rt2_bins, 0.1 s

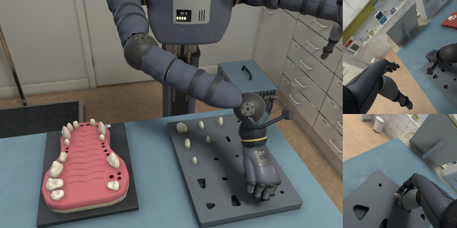R 669 115 41, 0 0 -100, 98 21 0, 2, tips 15 34 125, 16 58 126, 6 43 74, -10 40 66, -22 39 59. L 545 274 324, 0 0 -100, -100 0 0, 96, tips 15 12 123, 21 -106 124, 4 -106 125, -13 -107 122, -28 -104 102. Base. Camera 1133 -159 682, -77 8 -63, 8 100 2

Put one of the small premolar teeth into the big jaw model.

0 128 128 129 128 128 128 255 128 128 128 128 127 127 128 128 128 128 128 128 128 129 128 128 128 128 128 128 128 0 128 128 128 128 128 128 128 128 128 128 128 128 128 128 128 128 128 128
